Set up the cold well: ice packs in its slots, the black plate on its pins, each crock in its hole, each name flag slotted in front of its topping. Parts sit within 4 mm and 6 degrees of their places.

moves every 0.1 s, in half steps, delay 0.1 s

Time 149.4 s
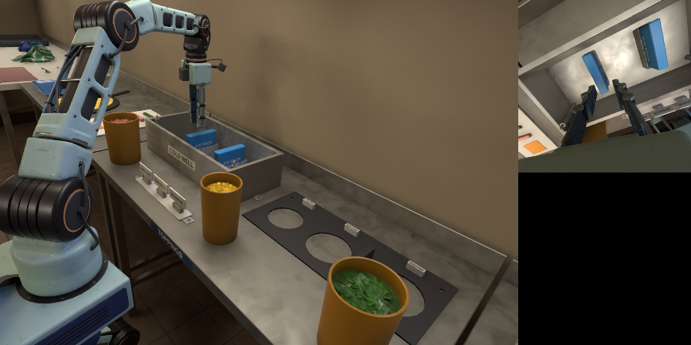C528 R450591507501600499553499415039e422520425

R545470454500538500500
R548482451500538500500
R549490447500538500500
R551498446500538500500
R552502448500538500500
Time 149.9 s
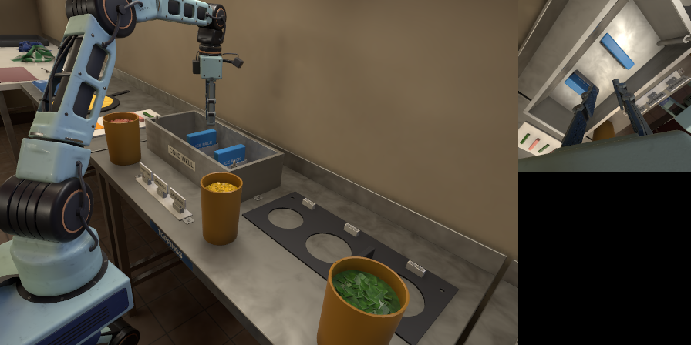C528 R463584494500600499519499402039e424513416

R550506448498536501500
R551508446498536499500
R550508448499536498500
R552508448500538500500
R551510446500538500500
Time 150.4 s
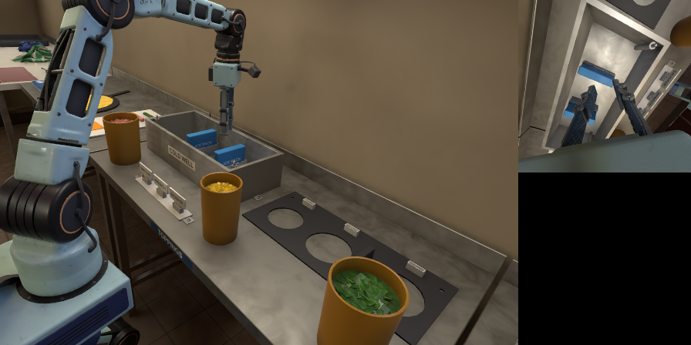C528 R477586479500600499484499401039e426508410

R550510448499538498500
R549508447499538498500
R550510448500536500500
R550510448500536500500
R551508446500538500497e508502498
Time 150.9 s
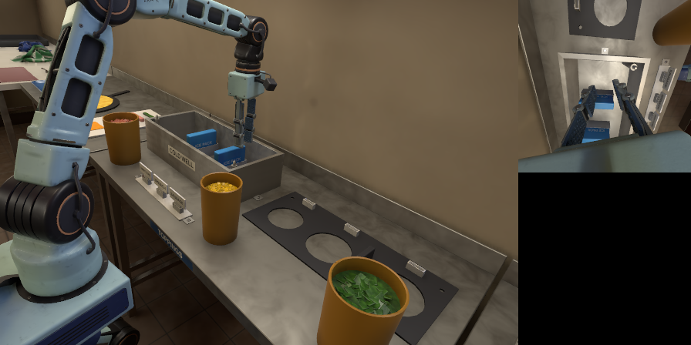C528 R492589465499600499450499414039e429506405

R550508448499538498500e508502500
R550510448499536498500
R551510446499538498500
R550510448500538500500
R550510448498536501500
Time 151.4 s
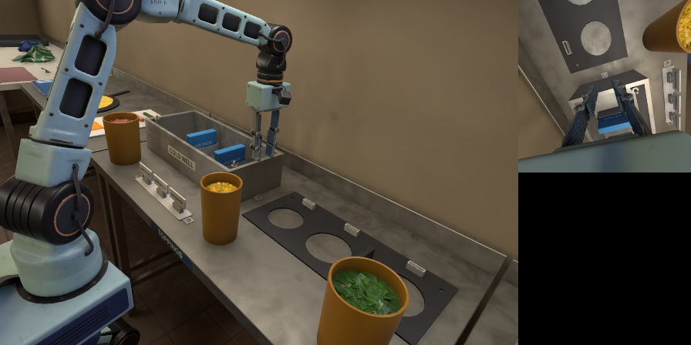C528 R506591450500600499422500437036e432507404

R551510446498536501500
R550508448499538498500
R550508448499538498500
R550510448499536498500
R551510446500538500500
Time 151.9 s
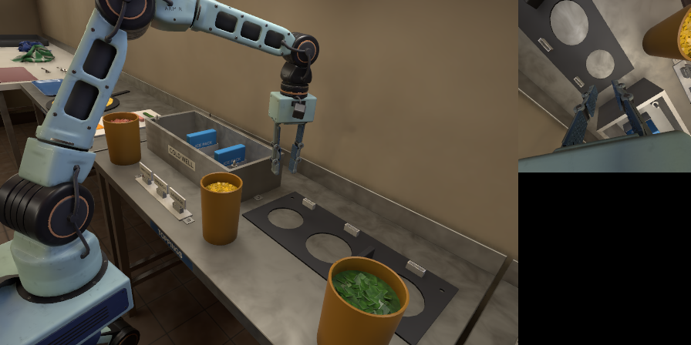C528 R520594436499600499405499468036e439509405

R550508448500538500500
R552510448499538498500
R552510448499536498500
R551508446501536498500
R551510446499538498500
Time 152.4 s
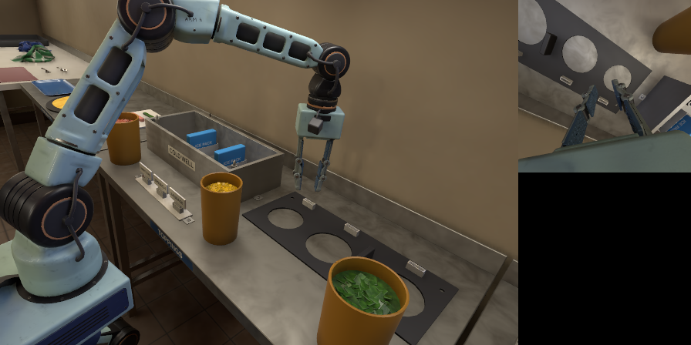C528 R534597422499600499400499504036e448513406

R550510448499538498500
R549512447500538500500
R549510447500538500500
R552510448499538498500
R552512448499536498500
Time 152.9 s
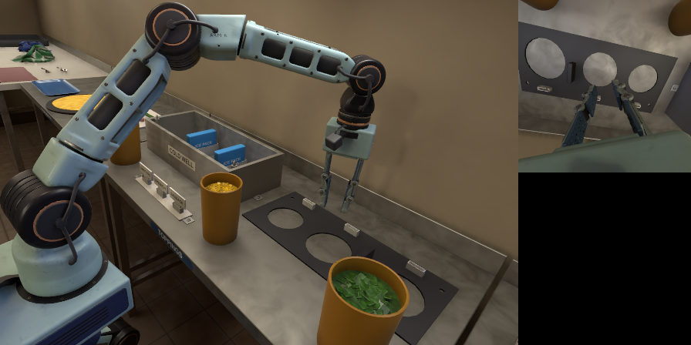C528 R549600406499600499410500543036e462521404

R550514448499536498500
R550516448499538498500
R548520451501536498500
R544524456501532498500
R529522471499522498500
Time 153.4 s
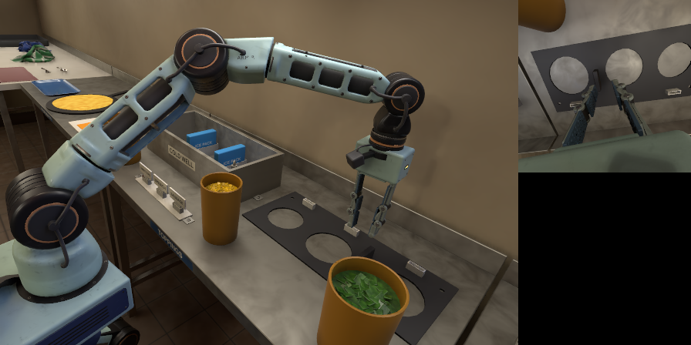C528 R562604393500600500427500568036e473528401

R515516485500512500500
R505508495
R501504498
R501502502499500498500
hold
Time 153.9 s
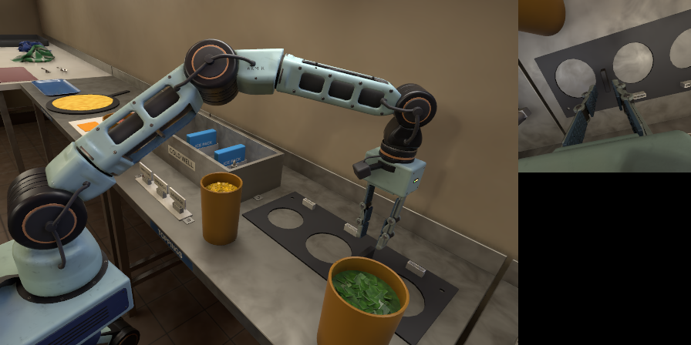C528 R565607390500600500433500574036e478532399

R500500500
hold
hold
R498516501
R494534502501500502500e501510512
R496548501e504514513
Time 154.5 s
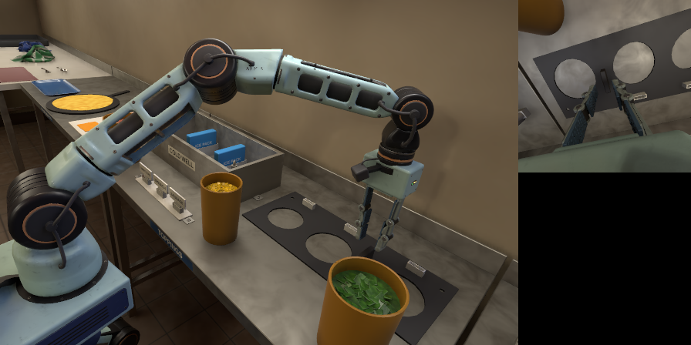C528 R565610391500600500433500574036e477532399

R498552501e505514511
R498544501502498499500e504512507
R499534502
R500524500500500500500
R500516500
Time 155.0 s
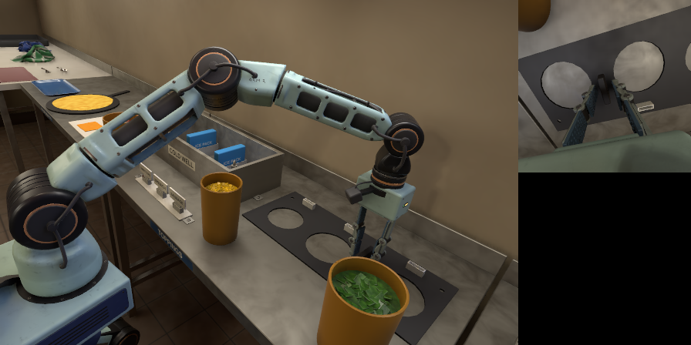C528 R564621391499600501433499574036e479536402

hold
hold
R500500500500500500464
hold
hold
hold
